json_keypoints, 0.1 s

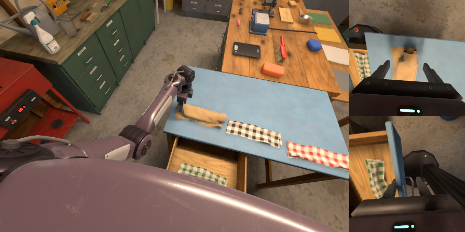R 137 -188 843, 1 1 -100, -100 1 -1, 51. L 593 99 968, 0 0 -100, 100 0 0, 91. Base. Camera 122 17 1617, 50 14 -86, 27 -96 0
{"right": {"points": [135.6, -188.8, 962.8, 172.7, -188.1, 843.2, 101.3, -187.5, 842.4]}, "left": {"points": [593.3, 98.4, 1087.8, 648.4, 98.7, 967.6, 537.4, 98.8, 968.0]}, "base": [0.0, 0.0, 0.000]}

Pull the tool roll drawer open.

{"right": {"points": [125.1, -187.9, 962.3, 160.2, -187.4, 842.3, 90.3, -186.8, 842.3]}, "left": {"points": [593.0, 98.4, 1088.1, 648.1, 98.6, 967.9, 537.0, 98.7, 968.3]}, "base": [0.2, 0.0, 0.000]}
